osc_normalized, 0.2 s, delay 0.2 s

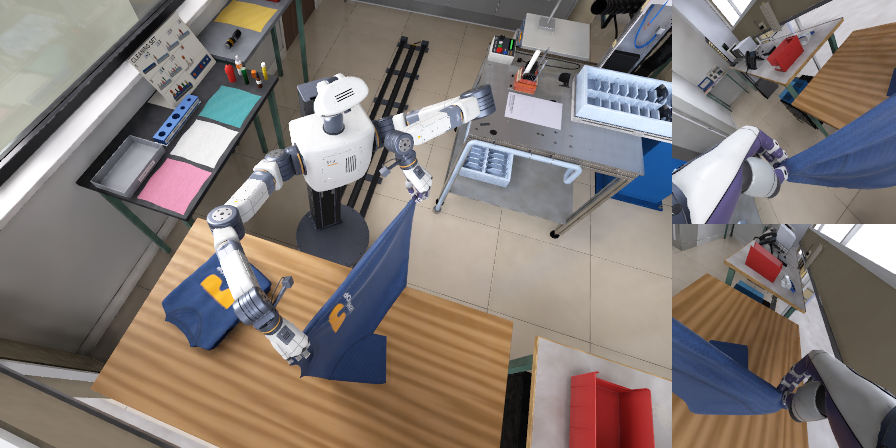R 690 -368 331, 0 0 -100, 87 50 0, 0, tips 9 52 118, 18 57 125, 4 63 127, -12 53 122, -28 55 109. L 385 163 331, 0 0 -100, -87 -50 0, 0, tips 13 -52 119, 19 -60 126, 3 -57 124, -12 -52 122, -28 -54 109. Base. Camera 883 -324 1333, -44 17 -88, 38 93 -1

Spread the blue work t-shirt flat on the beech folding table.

[0.003, 0.005, 0.096, 0.000, 0.000, 0.000, 1.00, 0.000, 0.000, 0.000, 0.000, 0.000, 0.000, 0.000, 0.000, 0.000, 0.000, 0.000, 0.000, 0.000, 0.000, 0.000, -0.004, 0.002, 0.097, 0.000, 0.000, 0.000, 1.00, 0.000, 0.000, 0.000, 0.000, 0.000, 0.000, 0.000, 0.000, 0.000, 0.000, 0.000, 0.000, 0.000, 0.000, 0.000, 0.000, 0.000, 0.000]
